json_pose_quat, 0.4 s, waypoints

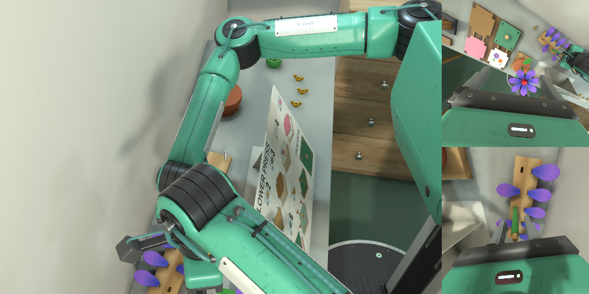R 624 -32 130, 0 0 -100, 99 -14 0, 40. L 600 243 463, 0 0 -100, 0 -100 0, 110. Base. Camera 614 553 1143, -8 -63 -77, -99 13 0
{"right": {"position": [0.624, -0.032, 0.130], "rotation": [0.000, -0.756, -0.654, 0.002], "gripper": 0.040}, "left": {"position": [0.600, 0.243, 0.463], "rotation": [0.000, 1.000, 0.000, -0.001], "gripper": 0.110}, "base": [0.000, 0.000, 0.000]}

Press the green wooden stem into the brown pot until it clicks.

{"right": {"position": [0.624, -0.032, 0.102], "rotation": [-0.003, -0.756, -0.654, 0.000]}, "left": {"position": [0.600, 0.244, 0.463]}}
